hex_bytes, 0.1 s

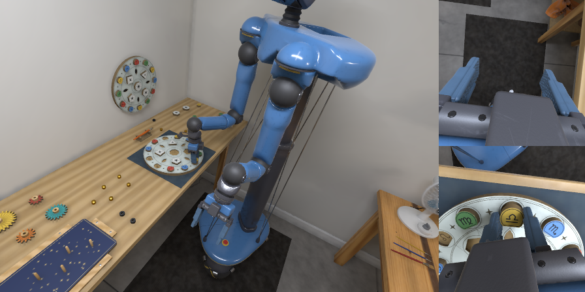R -11 830 938, 11 99 -2, -20 1 -98, 34. L 63 693 419, -28 85 -44, -84 0 55, 94. Base. Camera 880, 9 61 79, 99 -15 0

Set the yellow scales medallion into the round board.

7FC800828800800800C45800800800800800800000800800800
